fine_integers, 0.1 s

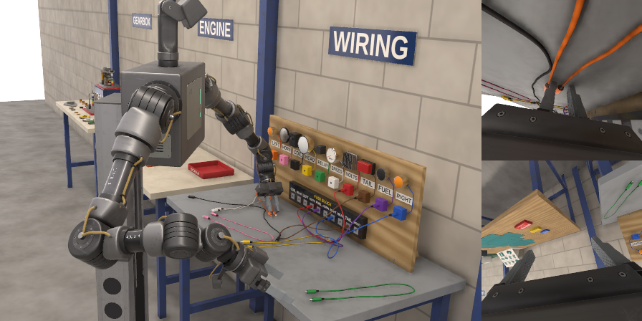R 448 -474 233, 80 22 -57, -27 96 0, 110. L 363 595 16, 27 -58 -77, 91 42 0, 22. Base. Camera 479 -1631 865, -12 96 -27, 99 13 3
44772,-47406,23266,-2928,21559,1511,11000,36282,59461,1619,13460,21157,-4888,2228,0,0,0

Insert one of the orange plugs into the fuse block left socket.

44770,-47435,23255,-2927,21558,1511,11000,36515,58278,1644,13462,21171,-4892,2234,-4,0,0
